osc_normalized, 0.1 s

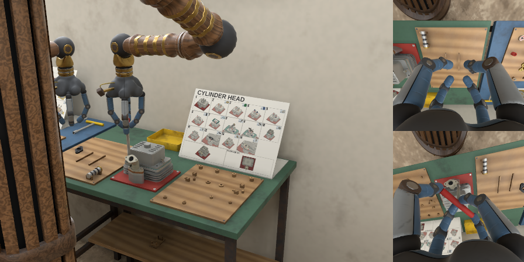R 400 260 226, 0 0 -100, 59 81 0, 103, tips 0 -61 178, 15 0 178, 0 61 178, -13 0 178. L 312 530 190, 0 0 -100, -91 42 0, 42, tips 0 31 179, 31 0 179, 0 -30 179, -31 0 179. Base. Camera -438 -1083 807, 61 70 -36, 75 -66 0

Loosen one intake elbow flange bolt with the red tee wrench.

[0.000, 0.000, 0.000, 0.000, 0.003, -0.310, 0.10, 0.000, 0.000, 0.000, 0.000, 0.000, 0.000, 0.000, 0.000, 0.000, 0.000, 0.000, 0.000, 0.000, 0.000, 0.000, 0.000, 0.000, 0.000, 0.57, 0.000, 0.000, 0.000, 0.000, 0.000, 0.000, 0.000, 0.000, 0.000, 0.000, 0.000, 0.000, 0.000, 0.000, 0.000]
